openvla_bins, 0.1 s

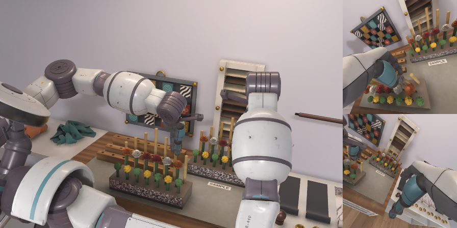R 248 91 1111, -5 93 38, 36 -34 87, 119, tips 21 -14 152, 30 130 154, 6 130 155. L 22 141 1379, -1 93 36, -2 36 -93, 1, tips 23 -48 151, 30 -69 151, 6 -70 148. Base. Camera 860, 5 -93 -38

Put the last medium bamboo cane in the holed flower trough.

128 128 128 128 128 128 255 128 128 128 128 128 128 128 128 128 128 128 128 128 128 128 6 128 129 128 128 128 128 128 128 128 128 128 128
